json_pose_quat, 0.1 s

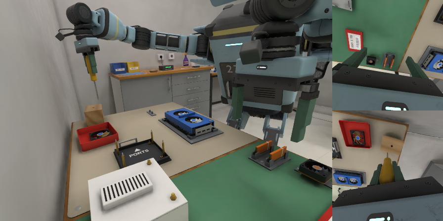R 600 -470 233, -2 2 -100, 3 -100 -2, 27. L 571 173 138, 0 -1 -100, -35 -94 0, 110. Base. Camera 912 239 274, -69 -65 -32, -67 74 -6
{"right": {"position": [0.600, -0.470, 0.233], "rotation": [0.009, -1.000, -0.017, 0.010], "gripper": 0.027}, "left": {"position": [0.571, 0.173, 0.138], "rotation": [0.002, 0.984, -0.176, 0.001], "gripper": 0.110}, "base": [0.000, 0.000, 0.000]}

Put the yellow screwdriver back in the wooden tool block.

{"right": {"position": [0.611, -0.491, 0.221], "rotation": [0.006, -0.999, -0.035, 0.007], "gripper": 0.000}}
